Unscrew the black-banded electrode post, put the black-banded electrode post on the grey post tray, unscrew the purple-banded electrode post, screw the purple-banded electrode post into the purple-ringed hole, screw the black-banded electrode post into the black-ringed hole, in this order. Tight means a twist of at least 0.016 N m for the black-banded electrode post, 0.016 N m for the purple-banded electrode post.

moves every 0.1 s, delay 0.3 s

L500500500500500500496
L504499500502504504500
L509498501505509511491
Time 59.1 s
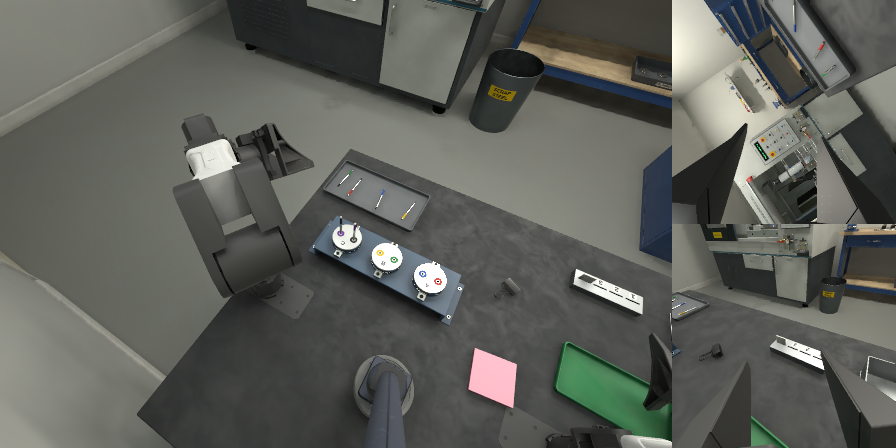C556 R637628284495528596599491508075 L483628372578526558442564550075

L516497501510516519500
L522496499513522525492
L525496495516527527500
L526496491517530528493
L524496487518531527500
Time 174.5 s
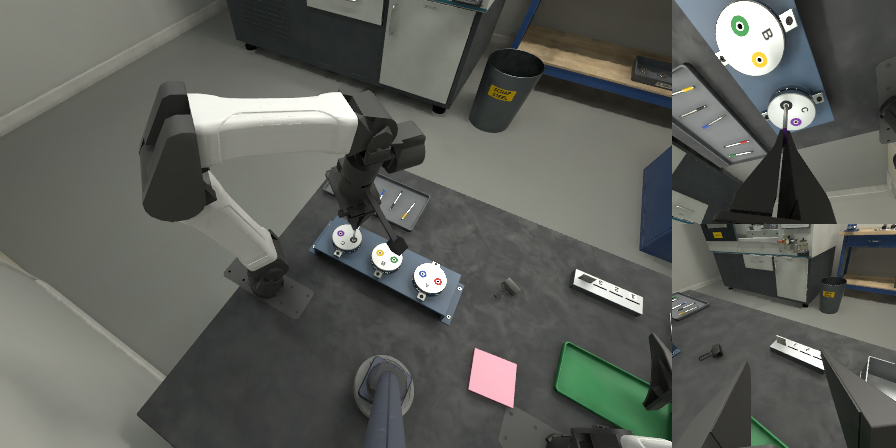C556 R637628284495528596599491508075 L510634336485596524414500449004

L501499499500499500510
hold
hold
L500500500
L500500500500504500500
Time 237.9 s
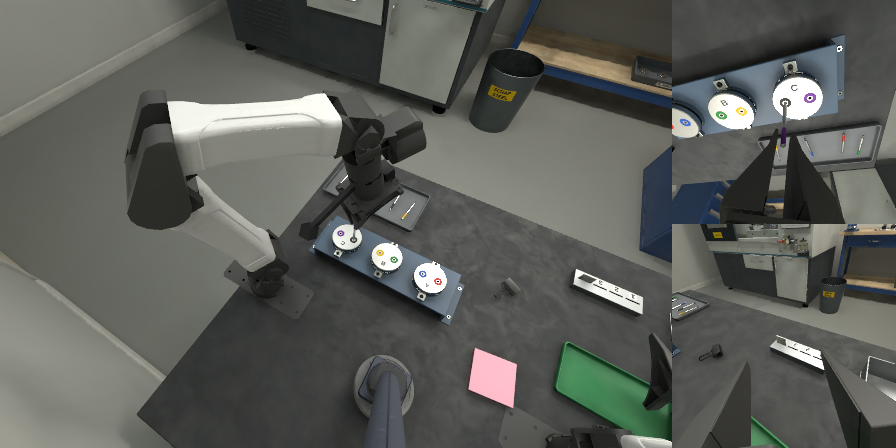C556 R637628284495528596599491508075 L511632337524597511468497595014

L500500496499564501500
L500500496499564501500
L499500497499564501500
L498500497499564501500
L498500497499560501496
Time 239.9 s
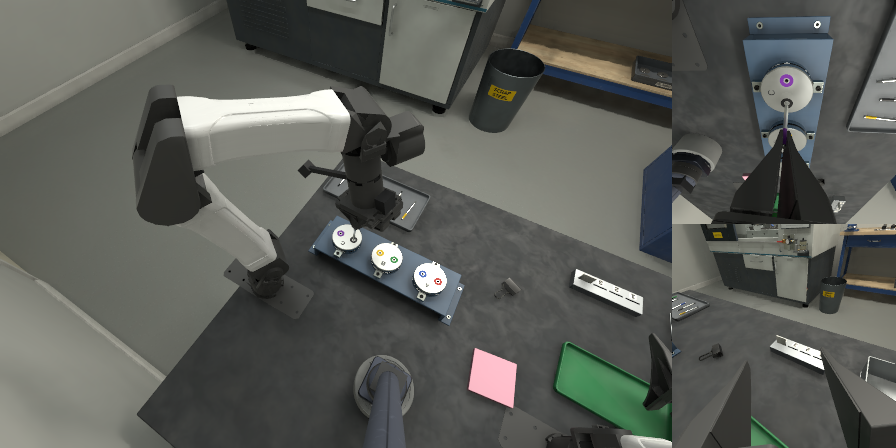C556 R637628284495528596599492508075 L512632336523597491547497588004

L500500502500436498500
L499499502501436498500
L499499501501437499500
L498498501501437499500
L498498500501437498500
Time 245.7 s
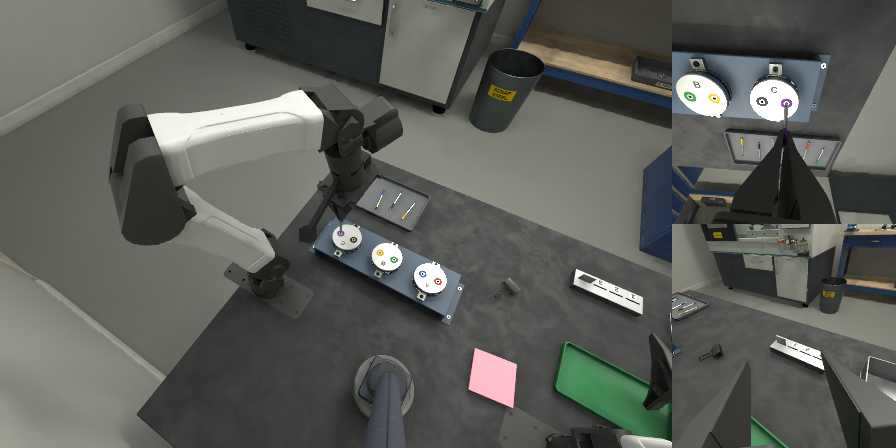C556 R637628284495528596599492508075 L504632341521596515450497587004

L501500498500563502500
L500499498500564502500
L500498497500563501500
L499497497500563501500
L498497498500562501500
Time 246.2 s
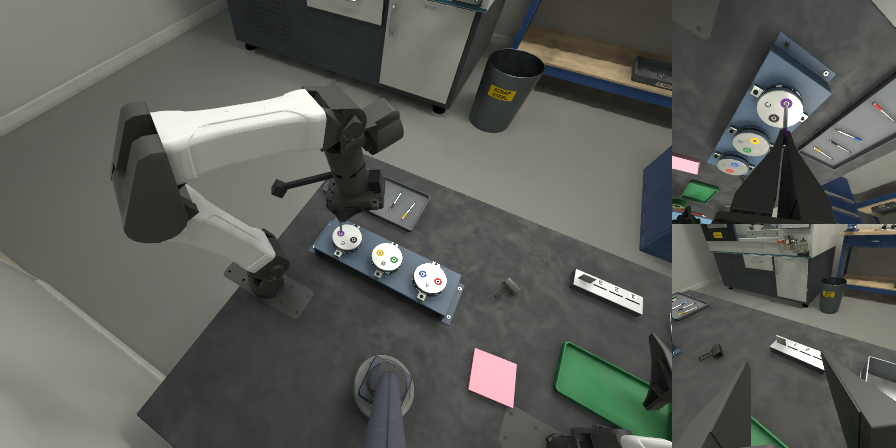C556 R637628284495528596599492508075 L505632340522597490550497587004

L498496498500559501500
L499496498500540501500
L500496499500519500500
L500496500
hold
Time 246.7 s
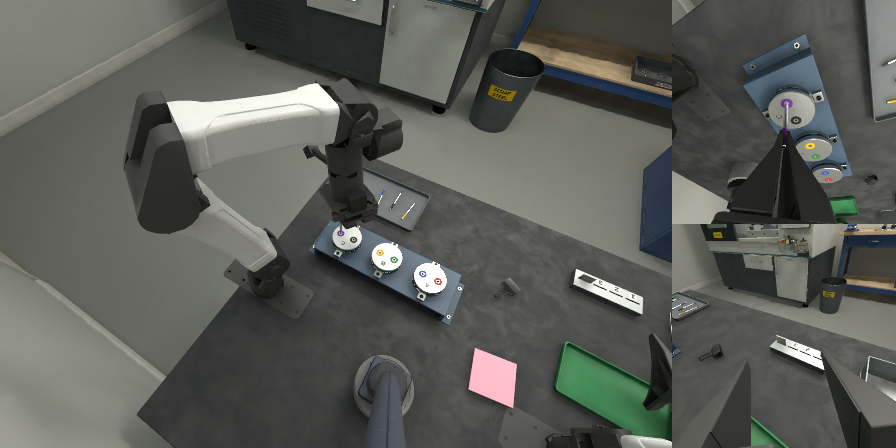C556 R637628284495528596599492508075 L504632339505597477599499517004

L500496500500500499510
hold
hold
hold
L500499499499497500500
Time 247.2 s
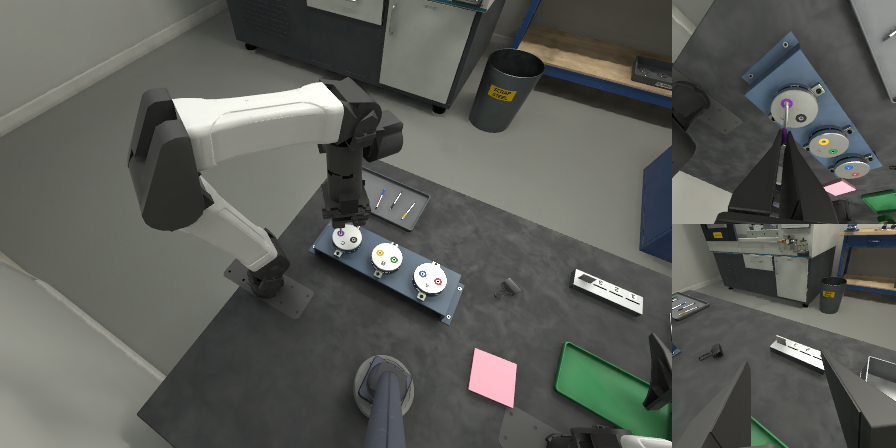C556 R637628284495528596599491508075 L504632339503597477600499509014

L500500500499476499500
L501501502499452499500
L501502503500437499500
L501502502500434498500
L501502502500434498500
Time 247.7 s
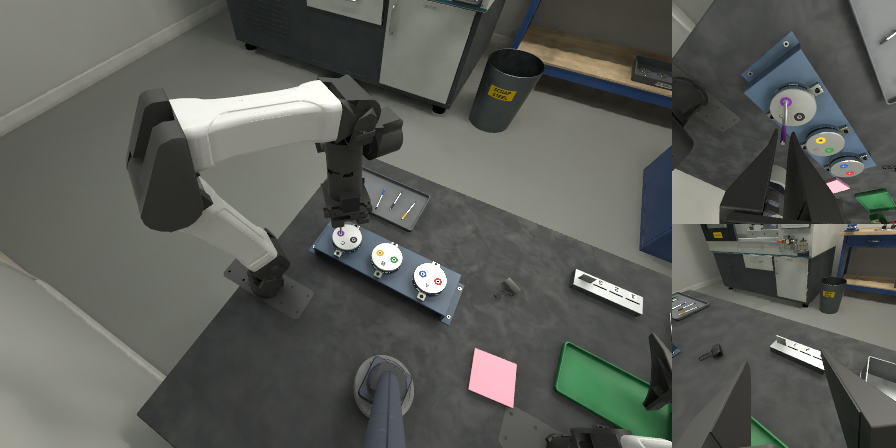C556 R637628284495528596599491508075 L505632340508597478596498527014

L501501502500434497500
L501501502500435498500
L500500501500435498500
L499500501501436498500
L498500501501435498500
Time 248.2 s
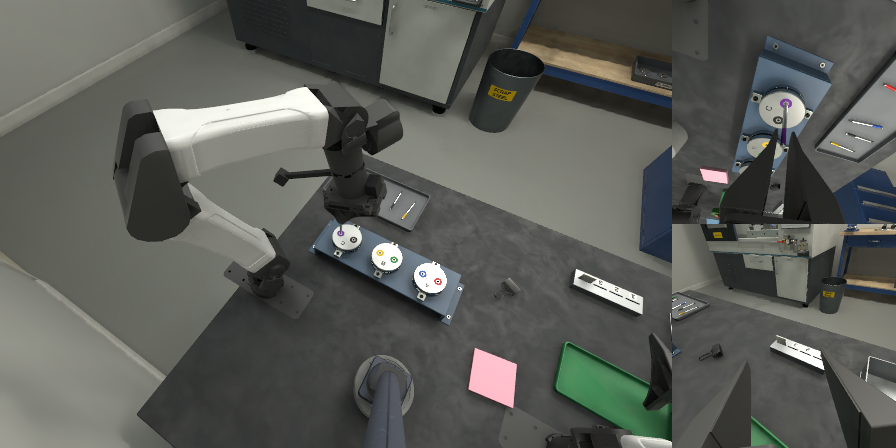C556 R637628284495528596599491508075 L505632341525597498522497598014

L498500501501435499500
L499500501501435499500
L498500500501435499500
L498500500501435498500
L497500500501435499500
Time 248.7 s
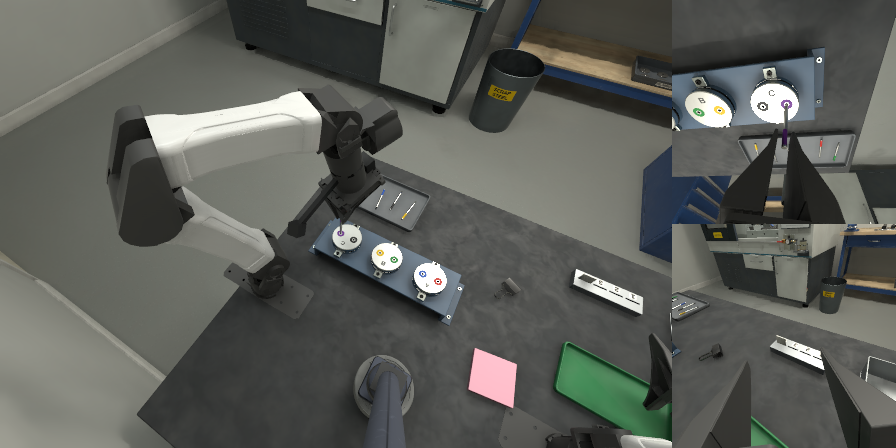C556 R637628284495528596599492508075 L504632341515596522425497566014

L498500499501435499500
L498500499501435499500
L498500499501439499496
L498500500501458500500
L499500500501480500497
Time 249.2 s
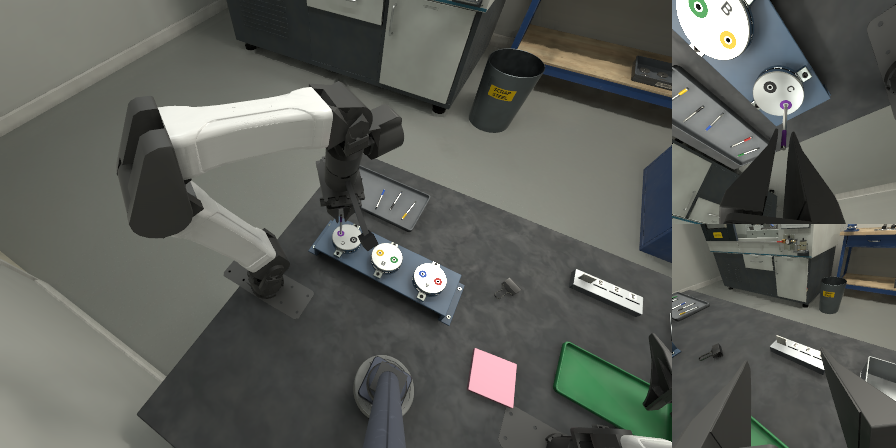C556 R637628284495528596599492508075 L503633340490596525406499465014

L500500500500495500497
hold
L500499499500500500497
hold
hold
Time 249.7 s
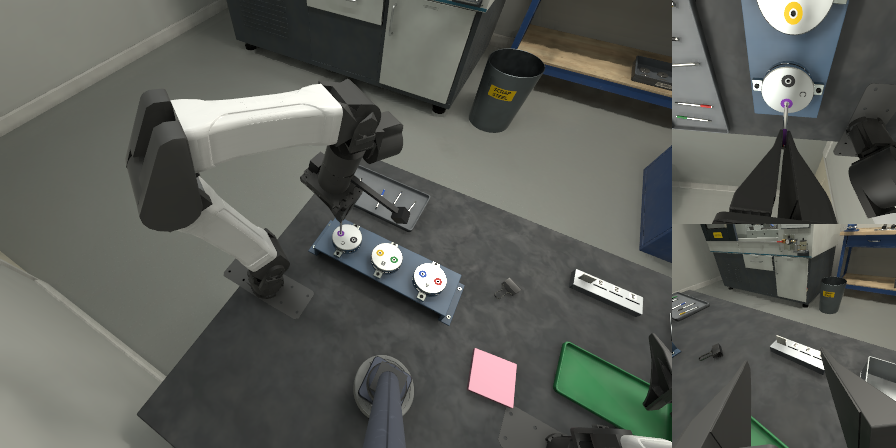C556 R637628284495528596599492508075 L503633340480596519433500426005

L500500500499504500504
L500500501500524500500
L501500502500547501500
L501500502500560501500
L501500502499564502500
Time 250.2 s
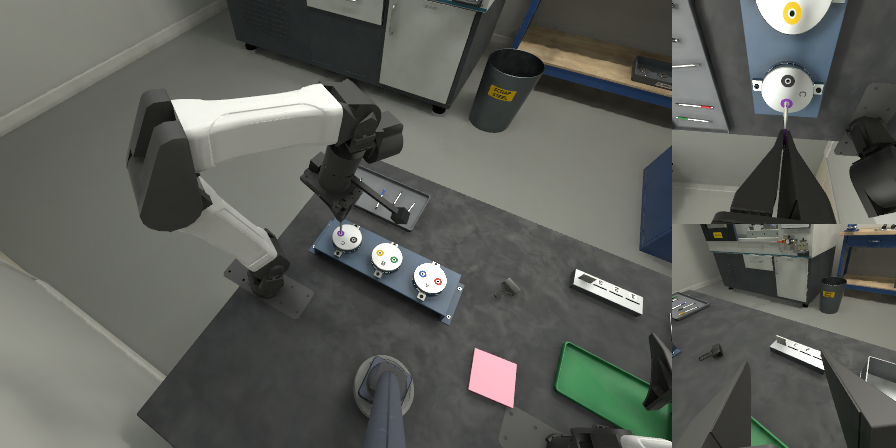C556 R637628284495528596599492508075 L503633340483596523420500440004

L502500502499565501500
L502500501499565501500
L503500501500566501500
L503499501500566501500
L503499500500565501500
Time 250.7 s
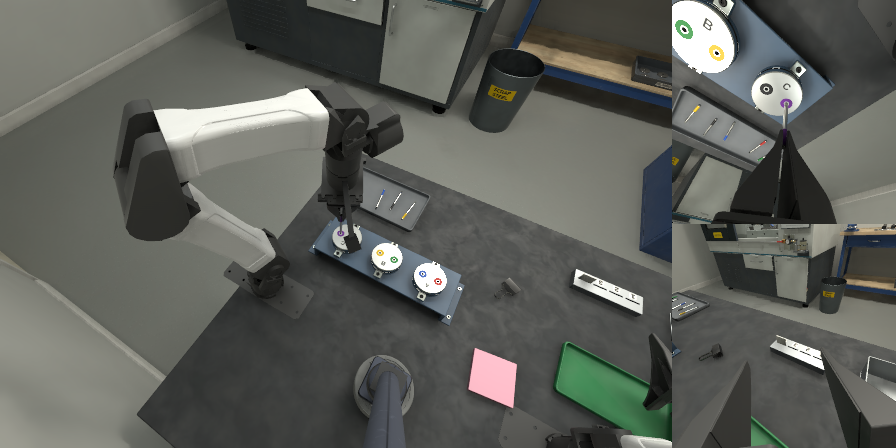C556 R637628284495528596599492508075 L503633341506596527404498529004

L503500500500565501500
L503499500500565501500
L502499499500566501500
L501499498500565501500
L501499498500565500500
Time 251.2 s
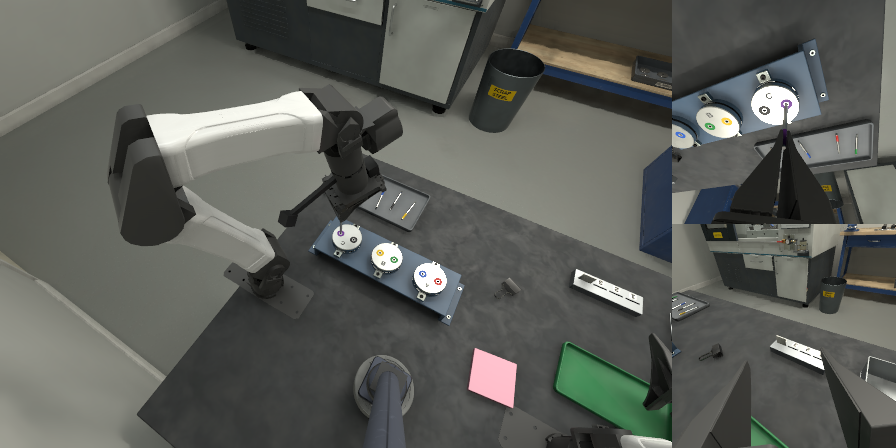C556 R637628284495528596599492508075 L504633341525597508481497598004

L500500498500565500500
L500500498499566501500
L500499498499566501500
L499499498500561501500
L499499498500541500500
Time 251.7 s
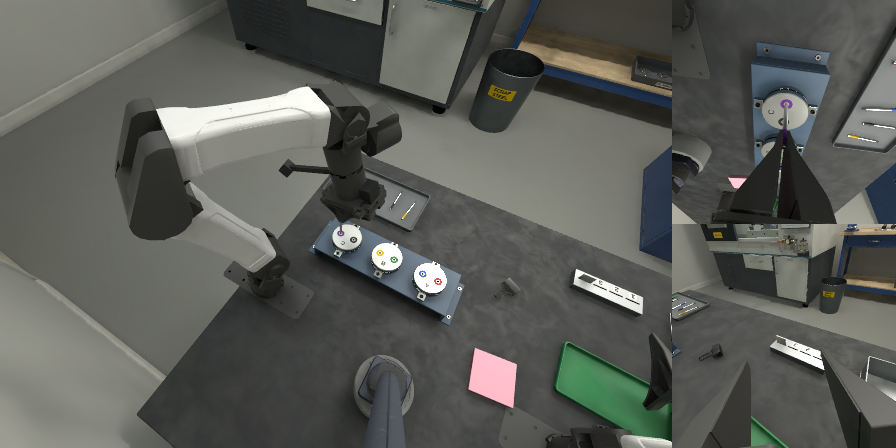C556 R637628284495528596599491508075 L505633340517597482578498563004

L500499499500519500500
hold
hold
L501499500500501499510
hold
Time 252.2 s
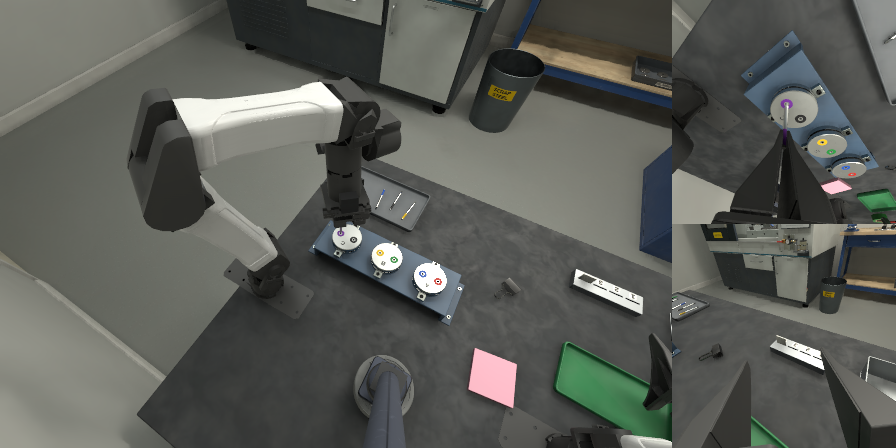C556 R637628284495528596599492508075 L504633339503597475599499511004

hold
hold
L501499501500487500500
L502500501500464499500
L503500501500445498500
L502500501500437498500
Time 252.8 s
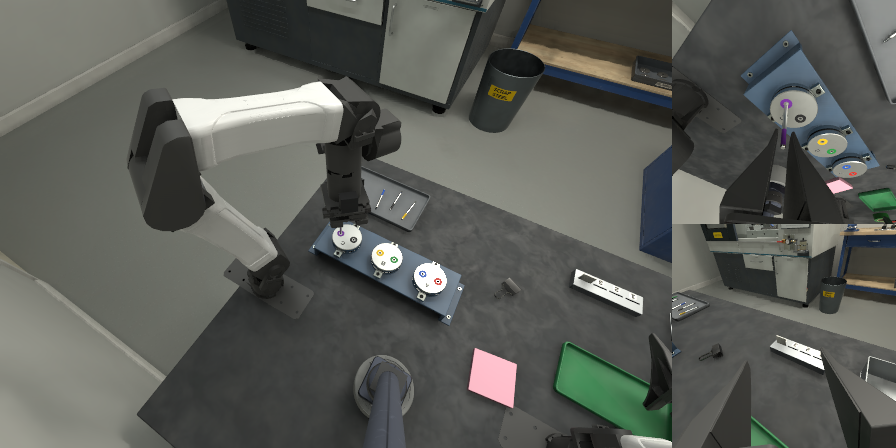C556 R637628284495528596599492508075 L504633339504597476599499511014

L502500501500434499500
L501500502500434499500
L500500502501435498500
L500499502501435498500
L499500502501434498500
